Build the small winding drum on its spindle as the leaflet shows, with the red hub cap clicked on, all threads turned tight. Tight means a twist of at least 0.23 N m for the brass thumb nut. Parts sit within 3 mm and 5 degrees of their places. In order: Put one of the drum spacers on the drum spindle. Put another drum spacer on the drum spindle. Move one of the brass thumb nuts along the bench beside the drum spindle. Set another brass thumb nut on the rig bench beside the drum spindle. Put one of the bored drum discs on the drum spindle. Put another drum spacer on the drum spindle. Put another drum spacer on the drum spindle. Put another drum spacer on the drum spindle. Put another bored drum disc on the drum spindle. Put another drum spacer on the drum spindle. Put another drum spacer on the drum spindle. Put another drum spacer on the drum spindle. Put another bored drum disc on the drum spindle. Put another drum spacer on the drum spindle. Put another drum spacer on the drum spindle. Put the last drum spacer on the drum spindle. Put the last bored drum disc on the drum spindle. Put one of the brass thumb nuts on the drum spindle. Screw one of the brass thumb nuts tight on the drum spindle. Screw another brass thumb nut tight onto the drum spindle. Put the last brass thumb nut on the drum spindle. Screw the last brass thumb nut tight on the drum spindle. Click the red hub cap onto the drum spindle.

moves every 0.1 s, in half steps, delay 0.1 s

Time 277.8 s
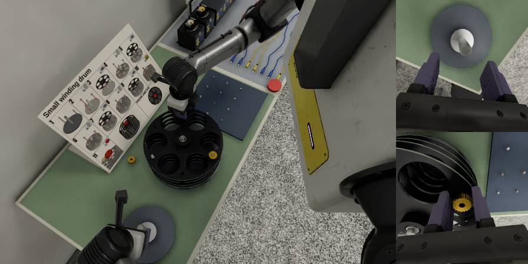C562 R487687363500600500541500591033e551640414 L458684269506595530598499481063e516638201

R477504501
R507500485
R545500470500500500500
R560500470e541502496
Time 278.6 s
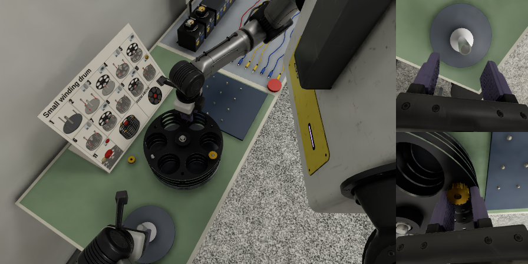C562 R491688361500600500541500591027e554640414 L458684268506595530598499481063e516638201

R457498512
R500498487
R546500468
R560500468e542504494
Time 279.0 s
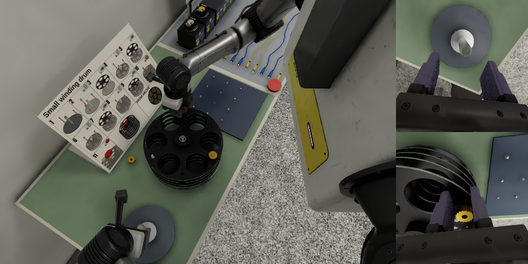C562 R484688364500600500541500591027e548641414 L458684269506595530598500481063e516638201

R544500486
R501500511
R453500531
R439500529
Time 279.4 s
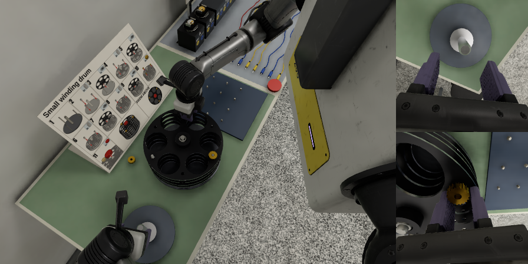C562 R491688361500600500541500591027e554640414 L458684268506595530598499481063e516638201

R457498512
R500498487
R547500469
R562502469e544504495
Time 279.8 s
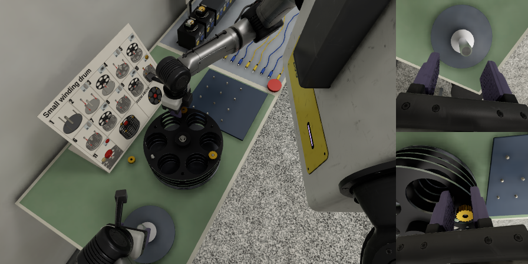C562 R483688364500600500541500591027e548641414 L457684269506595530598500481063e516638201

R546502487
R501500511
R453498531
R439498529
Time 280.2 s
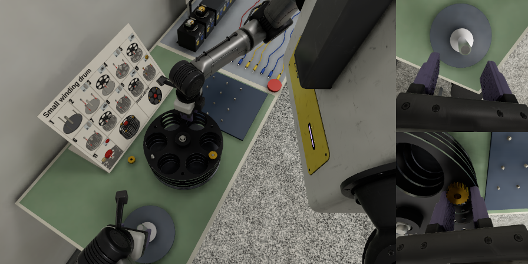C562 R491688361500600500541500591027e554640414 L458684268506595530598499481063e516638201

R455498511
R500500487
R548502467
R562502469e543504497
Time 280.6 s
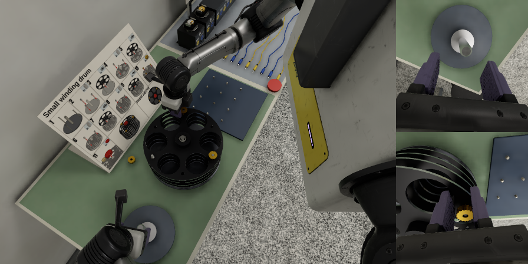C562 R483688364500600501541499591027e548640414 L457684269506595530598500481063e516638201

R544500486
R500500513
R454500534
R438500531
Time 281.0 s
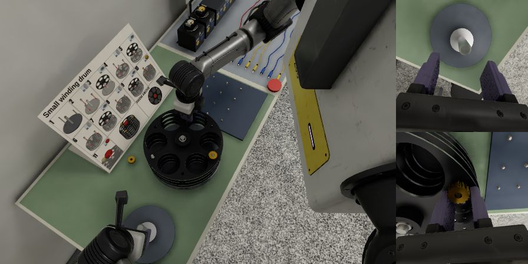C562 R491688361500600499541500591027e554640414 L458684268506595530598499481063e516638201

R457498512
R500498487
R547500469e529508488
R561502471e544504495
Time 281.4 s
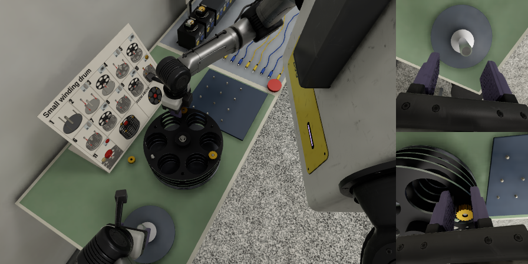C562 R484688364500600500541500591027e548640414 L457684269506595530598500481063e516638201

R544502486
R500500513
R452498533
R439498529
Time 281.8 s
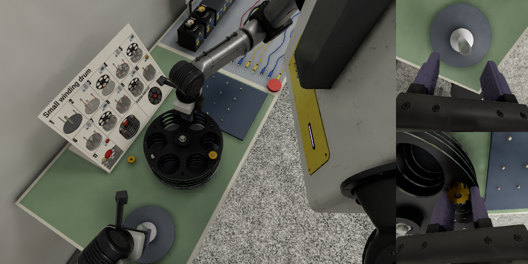C562 R491688361500600500541500591027e554640414 L458684268506595530598499481063e516638201

R455498511
R500500487
R546500468
R559500464e540506492
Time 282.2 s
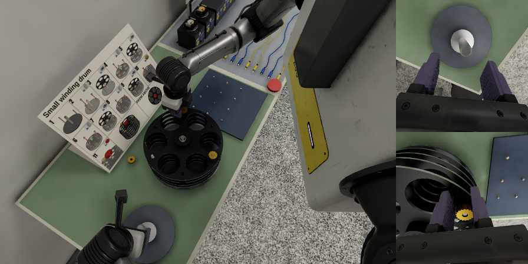C562 R483688364500600500541500591027e548640414 L457684269506595530598500481063e516638201

R540500473
hold
hold
hold
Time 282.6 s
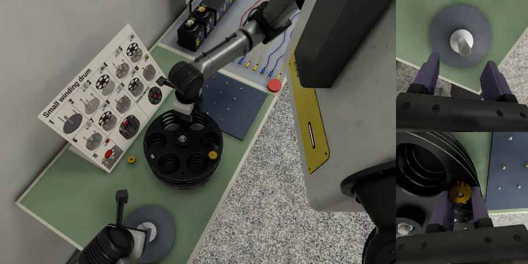C562 R492688360500600501541499591027e553641413 L458684269506595530598499481063e516638201

R501500503
R500500513
R471500527
R442500532
